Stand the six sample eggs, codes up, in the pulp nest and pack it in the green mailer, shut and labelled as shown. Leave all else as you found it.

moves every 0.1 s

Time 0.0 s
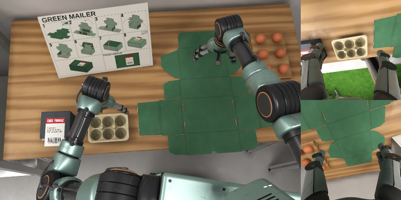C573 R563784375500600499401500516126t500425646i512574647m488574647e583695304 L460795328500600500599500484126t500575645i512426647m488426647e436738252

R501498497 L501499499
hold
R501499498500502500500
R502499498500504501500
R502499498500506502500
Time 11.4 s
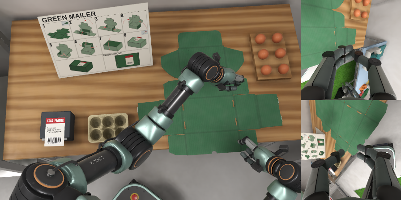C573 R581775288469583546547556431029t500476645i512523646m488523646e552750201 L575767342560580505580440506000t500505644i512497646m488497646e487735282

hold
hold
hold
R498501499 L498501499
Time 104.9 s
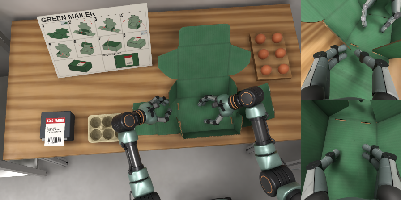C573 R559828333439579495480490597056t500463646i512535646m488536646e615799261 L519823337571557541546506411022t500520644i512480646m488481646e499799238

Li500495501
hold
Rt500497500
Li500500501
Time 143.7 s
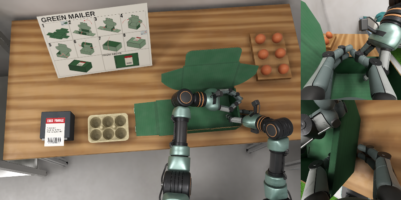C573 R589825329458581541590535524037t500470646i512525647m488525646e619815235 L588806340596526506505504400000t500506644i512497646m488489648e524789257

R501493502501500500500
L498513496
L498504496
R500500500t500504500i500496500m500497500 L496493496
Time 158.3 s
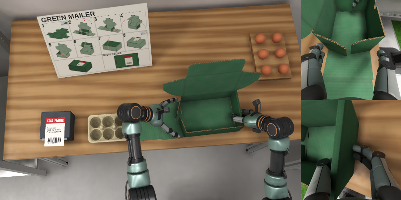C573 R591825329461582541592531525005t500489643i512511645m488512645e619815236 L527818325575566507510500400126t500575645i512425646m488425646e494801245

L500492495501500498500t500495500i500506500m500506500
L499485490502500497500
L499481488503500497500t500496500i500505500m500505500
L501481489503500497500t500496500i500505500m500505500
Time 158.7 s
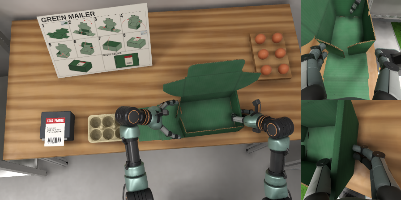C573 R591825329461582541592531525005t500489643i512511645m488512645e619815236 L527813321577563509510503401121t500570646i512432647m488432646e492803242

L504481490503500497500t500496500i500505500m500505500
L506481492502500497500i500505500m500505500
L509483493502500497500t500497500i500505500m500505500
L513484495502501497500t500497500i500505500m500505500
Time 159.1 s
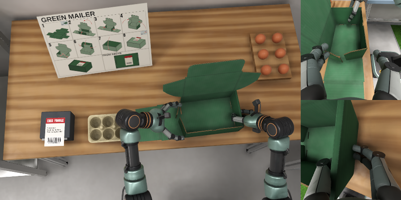C573 R591825329461582541592531525005t500489643i512511645m488512645e619815236 L530805318580559512510506401110t500565646i512439647m488439647e491804240

L516486498502501497500t500497500i500505500m500505500
L517487501502500496500t500497500i500505500m500505500
L519490502502500496500t500497500i500505500m500505500
L519492503502500496500t500496500i500505500m500505500
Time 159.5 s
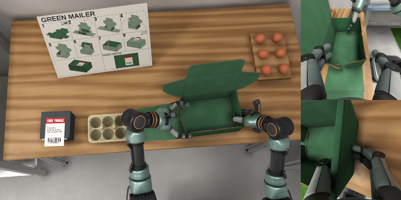C573 R591825329461582541592531525005t500489643i512511645m488512645e619815236 L537801319582555513510508401100t500561646i512444647m488444646e495805241

L520493505502501496500t500496500i500505500m500505500
L520494505502501496500t500496500i500505500m500505500
L521495505502500496500t500496500i500505500m500505500
L520496505501500497500t500496500i500505500m500505500
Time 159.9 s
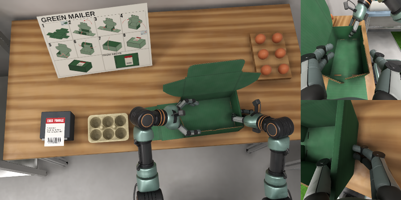C573 R591825329461582541592531525005t500489643i512511645m488512645e619815236 L545798321586550514510510401090t500557646i512450646m488450646e501805242

L520497505501500497500t500496500i500505500m500505500
L520498505501501496500t500496500i500505500m500505500
L520499505501501496500t500495500i500505500m500505500
L520500506501500496500t500495500i500505500m500505500
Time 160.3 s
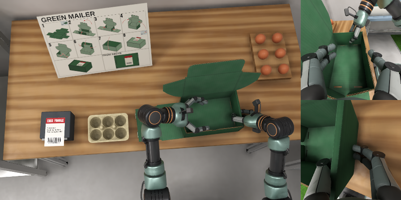C573 R591825329461582541592531525005t500489643i512511645m488512645e618815236 L554798324588545513509511401079t500551646i512456646m488456646e507805244

L521501506501500496500t500495500i500505500m500505500
L520502506500500496500t500496500i500505500m500505500
L520501506500501496500t500496500i500505500m500505500
L520502506500501496500t500496500i500505500m500505500
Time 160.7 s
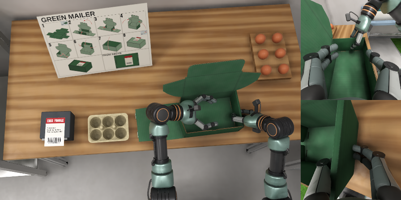C573 R591825329461582541592531525005t500489643i512511645m488512645e618815236 L562799326591540512509510401068t500546646i512461646m488461646e513804245

L520502506500500496500t500496500i500505500m500505500
L520503506500500496500t500496500i500505500m500505500
L519503506499501497500t500495500i500505500m500505500
Rt500517491 L520502507499501497500t500495500i500505500m500505500
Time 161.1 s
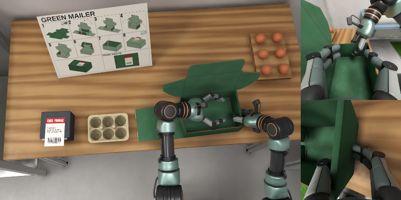C573 R591825329461582541592531525005t500489643i512511645m488512645e618815236 L570800329593536511508509401058t500541646i512467647m488467646e518802246

L520502507499500496500t500495500i500505500m500505500
L520502506498500496500t500495500i500505500m500505500
L519502506498500497500t500495500i500505500m500505500
L519501507498501497500t500495500i500505500m500505500
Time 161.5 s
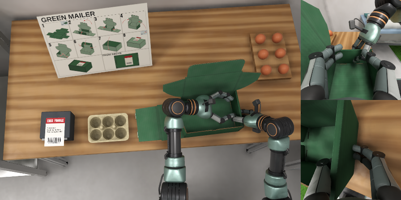C573 R591825329461582541592531525005t500489643i512511645m488512645e618815236 L579801332595531510508506401046t500535646i512473647m488473647e523800248

L519501507498501497500t500495500i500505500m500505500
L520501507497500497500t500494500i500505500m500505500
L520502507497500498500t500494500i500505500m500505500
L518503506497500499500t500494500i500505500m500505500
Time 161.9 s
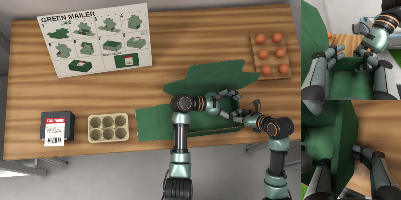C573 R591825329461582541592531525005t500489643i512511645m488512645e618815236 L587802335596528508507501400034t500529646i512478647m488478646e526796252

L511506504t500494499i500505500m500505500
L504509501499500500500t500494500i500505500m500505500
L499509499t500494500i500505500m500505500
L499506499t500495500i500505500m500505500
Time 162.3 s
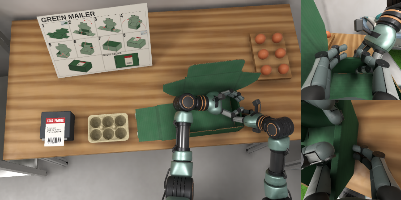C573 R591825329461582541592531525005t500489643i512511645m488512645e618815236 L589805336596528507507500400021t500522646i512484647m488484647e527794253

L499503499t500495500i500505500m500505500
Lt500495500i500505500m500505500
Lt500495500i500505500m500506500
Lt500495500i500505500m500507499
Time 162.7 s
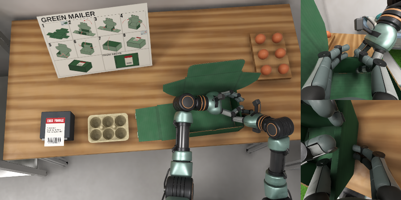C573 R591825329461582541592531525005t500489643i512511645m488512645e618815236 L589805336596528507507501400011t500516646i512490647m488486648e527794253

Lt500495500i500505500m500508499
Lt500495500i500505500m500508499
Lt500495500i500504500m500508499
Rt500515493i500487495m500487495 Lt500495500m500508499
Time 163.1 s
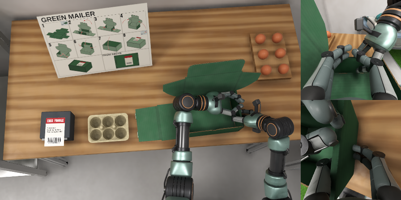C573 R591825329461582541592531525005t500489643i512511645m488512645e618815236 L589805336596528507507501400001t500510646i512495647m488489648e527794253

Rt500512495i500490496m500490496 Lt500495500
Rt500509496i500492497m500492497 L500502498t500497499i500503499m500507497
Rt500507497i500493497m500493497 L500504498t500494497i500505498m500510496
Rt500506498i500494498m500495498 L500507498t500491496i500507497m500512495
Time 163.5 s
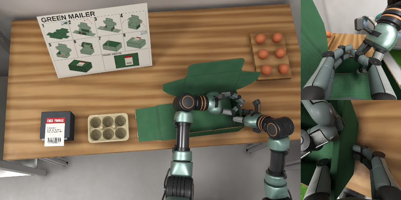C573 R591825329461582541592531525006t500488643i512511645m488512645e618815236 L589806336596527507507501400000t500505645i512497646m488492648e527794253

Rt500506498i500495498 L500509498t500492496i500507497m500512495
Rt500505498i500496499m500496499 L499511498t500499500i500502499m500507498
L499513497t500501500m500505498
Rt500505498m500497499 L499514497
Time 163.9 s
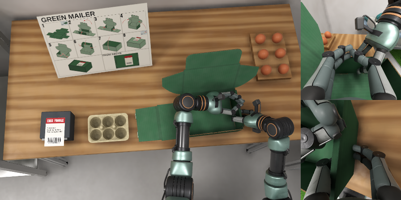C573 R591825329461582541592531525007t500488644i512512645m488512645e619815236 L590806337596527508507502400000t500505645i512497646m488493647e527794253

Ri500496499 L499515497
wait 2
Rt500504499i500497499
Rt500510496i500492497m500492497
Rt500517492i500487494m500487495
